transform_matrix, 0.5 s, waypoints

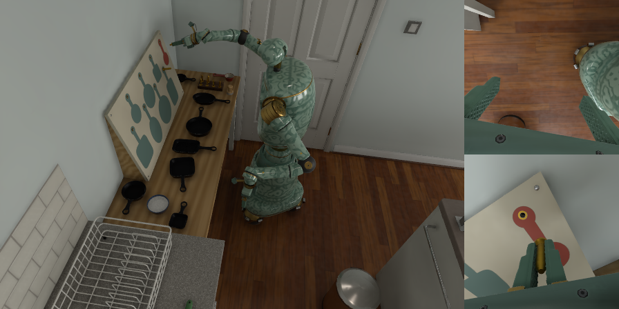R 723 -252 1186, 93 -1 -36, -12 -95 -28, 11. L 159 457 696, 2 -1 -100, -24 -97 0, 110. Base. Camera 152 1544 2218, 7 -67 -73, -99 -14 4
right matrix: 0.338 -0.118 0.934 0.723 -0.300 -0.954 -0.012 -0.252 0.892 -0.277 -0.358 1.186; gripper: 0.011
left matrix: 0.970 -0.240 0.019 0.159 -0.240 -0.971 -0.006 0.457 0.020 0.002 -1.000 0.696; gripper: 0.110
base: 0.000 0.000 0.000

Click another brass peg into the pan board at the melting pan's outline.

right matrix: 0.243 -0.085 0.966 0.745 -0.294 -0.956 -0.010 -0.238 0.925 -0.281 -0.257 1.213; gripper: 0.000
left matrix: 0.971 -0.240 0.019 0.159 -0.240 -0.971 -0.007 0.457 0.020 0.002 -1.000 0.696
